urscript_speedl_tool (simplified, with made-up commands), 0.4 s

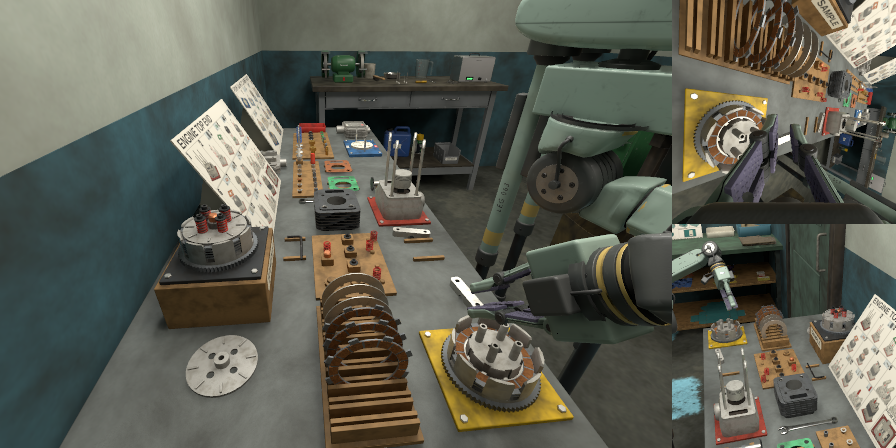R 191 280 296, -27 71 65, -19 -70 69, 15. Base. Camera 431, 0 51 86, 100 -1 0

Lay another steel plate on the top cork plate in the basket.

speedl(in_tool([0.113, 0.172, 0.096, 1.13, -0.23, 0.28]), a=5)
rq_move(223)
set_base([0.000, 0.000, 0.000])
